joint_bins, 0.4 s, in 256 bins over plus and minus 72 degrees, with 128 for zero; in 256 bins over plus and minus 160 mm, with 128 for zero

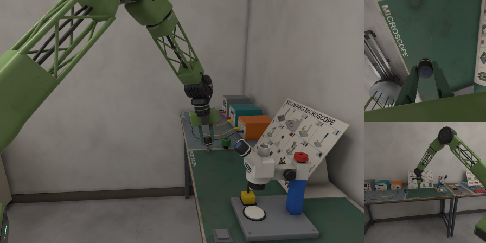R joints -16 43 97 -12 33 -35, 899 209 118, 16 -8 -98, 86 -49 18, 31. Torso joints 641. Base. Camera 307 -531 498, 51 81 -29, 84 -54 -2

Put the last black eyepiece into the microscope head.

132 116 149 85 112 164 45 128 128 128 128
